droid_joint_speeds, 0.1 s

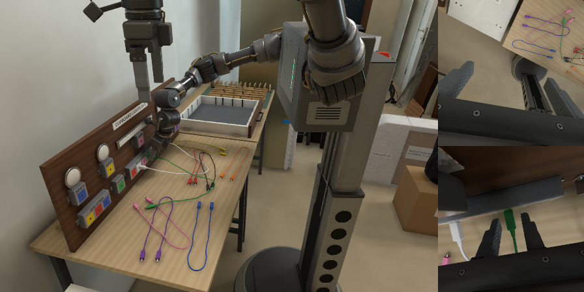R joints 72 13 -97 67 -61 -35 154, 653 -143 914, 42 -11 -90, -25 -97 0, 32. L joints -26 147 36 91 -83 49 126, 481 399 1400, 0 0 -100, 0 -100 0, 110. Torso joints 887. Base. Camera 339 948 1572, 2 -87 -49, -100 -2 0

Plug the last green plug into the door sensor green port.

[0.00, -0.01, -0.01, -0.03, 0.02, 0.01, -0.03, 0.71, 0.00, 0.00, 0.00, -0.01, 0.00, 0.00, 0.00, 0.00, 0.000, 0.000, 0.000, 0.00]
